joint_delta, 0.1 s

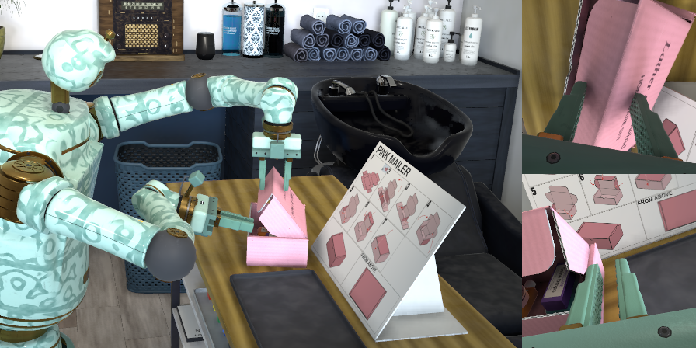R joints 90 25 -96 133 49 -137 145, 525 -60 114, 97 2 -22, 2 -100 0, 15. L joints 119 18 -92 72 -118 121 105, 583 95 154, -1 1 -100, 100 2 -1, 44. Torso joints 222. Base. Camera 525 -1578 741, 1 95 -32, 100 0 4

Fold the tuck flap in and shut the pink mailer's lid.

R502512500507505503498500 L497499500498499497501499 B500500500
